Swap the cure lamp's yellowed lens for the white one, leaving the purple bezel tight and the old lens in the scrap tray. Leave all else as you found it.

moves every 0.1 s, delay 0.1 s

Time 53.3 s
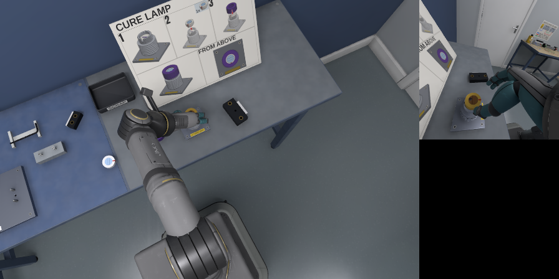C573 R485696328502589545600501494053t513506605i518573605m504573605e495629242

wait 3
R500508505
R500516509
R500522512e507506523
R501522512
R501519510
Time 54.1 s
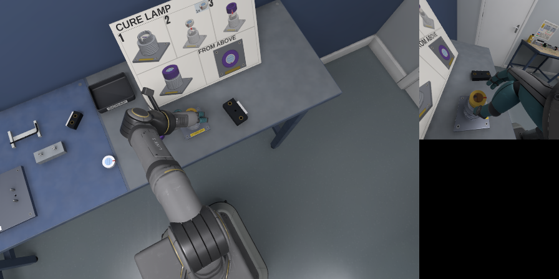C573 R485702331502589545600500494053t513506605i518572605m504573605e497631249

R501515508
R500509505
hold
hold
hold
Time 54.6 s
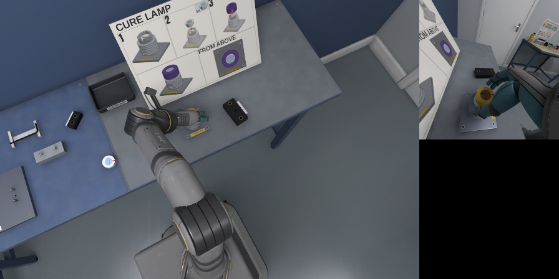C573 R485706333502589545600500494053t513506605i518572605m504573605e497632253

Rt500502500i500497500m500497501
Rt500505500i500495500m500495501
Ri500495500m500495500
Rt500504500i500495500m500495500
Rt500504500i500495500m500495500
Rt500504500i500495500m500495500
Rt500504500i500495500m500495500
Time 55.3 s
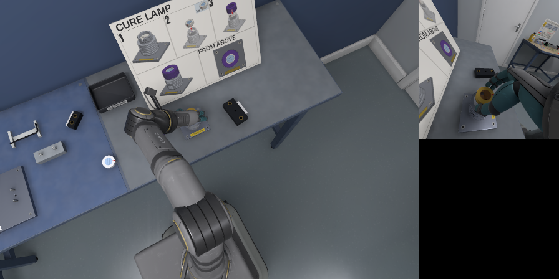C573 R485706333502589545600500494040t513512605i518565605m504565605e497632253

Rt500504500i500495500m500495500
Rt500504500i501500500m499500500
Ri500498499m500499499
Rt500510499i500494499m500497499
Rt501515497i499489498m500493498
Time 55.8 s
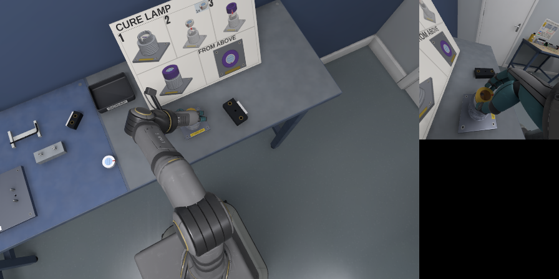C573 R485706333502589545600500494035t513515605i518563605m503563605e497632253

R500498500t501515496i499489498
R500488500t501516496i499487497m500492498
R498477500
R490471498501497500500
R478472496501494500500
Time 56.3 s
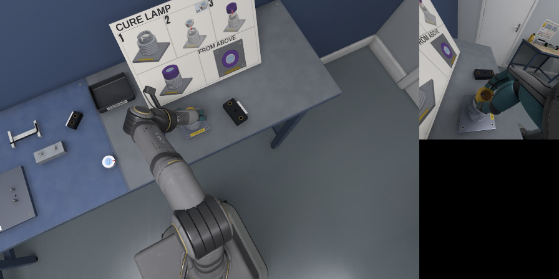C573 R485701333502589545600500494032t513516604i518561605m503562605e497631249

R461478492501489500500
R448485491500485500500
R438491497500483500500
R434495506501482500500
R435498518501484500500e490517537
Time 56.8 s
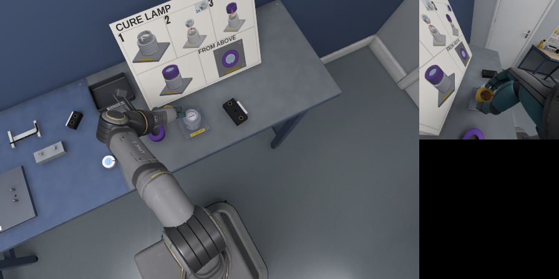C573 R464693330493589546599500514032t513516604i518561605m503561605e493631250

R437501527501485500500e485523544
R440503535501487501500e479530546
R441505539501487501500e472534542
R443507542501488501500e466539537
R446509542502489501500e461542531
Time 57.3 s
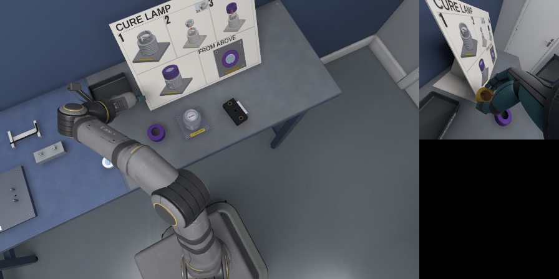C573 R435694343483588544594500535032t513516604i518561605m503561605e482645269

R452516539502488501500e463542524
R460523533502488501500e469538517
R475526522502490500500e483526511
R488525511502493501500
R497516504501496501500
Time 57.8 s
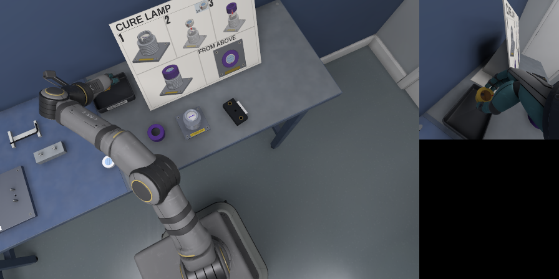C573 R417702356477588541587500549032t513516604i518561605m503561605e470659276

R501507501
hold
R501500500
hold
hold
hold
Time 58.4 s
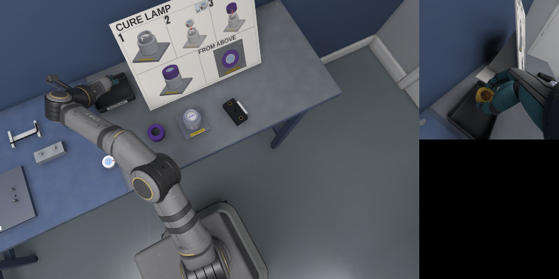C573 R416706357474587541585500552032t513516604i518561605m503561605e471659277

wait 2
R501511503
R501523506
R500532506
R500533504
R500527501
R501520500
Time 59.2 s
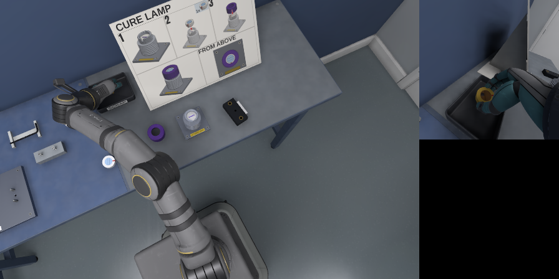C573 R416716359474588541585500552032t513516604i518561605m503561605e470663279

R501511500
hold
hold
hold
Rt500509498i500494499m501497499
R501499500t499500500i500499500m500500501
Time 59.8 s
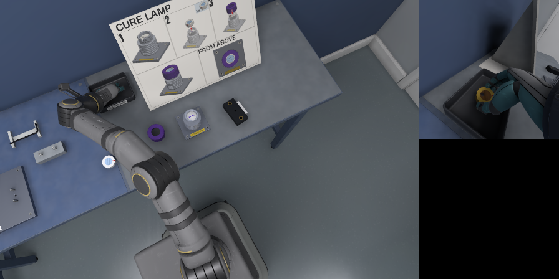C573 R416721359474587541585500552032t513516604i518561605m503561605e469665279

Rt500499500i500501500m500501500
Rt500499500i500502500m500502500
Rt500499500i500502500m500502500
Rt500498500i500503500m500503500
Rt500493500i500507500m500507500
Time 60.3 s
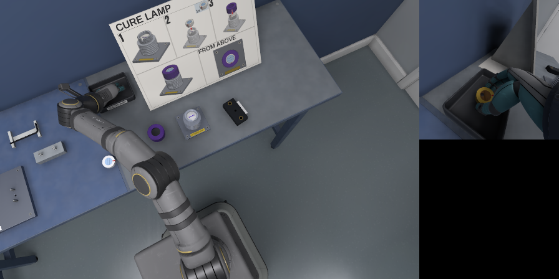C573 R416721359474588541585500552037t512513604i518563605m503564605e470664279

Rt500495500
hold
hold
hold
hold
R500486500t500498500i500503500m500502500
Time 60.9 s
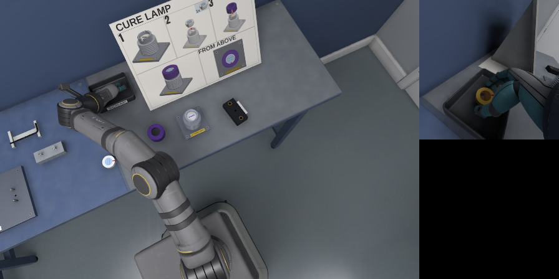C573 R416721359474587541585500552049t512508604i518570605m503570605e469664279

R500471499
R502454494500498500500i500502500e507481494
R504446486500496500500e515472489
R508454468500492499500e528458482
R512468449499487499500
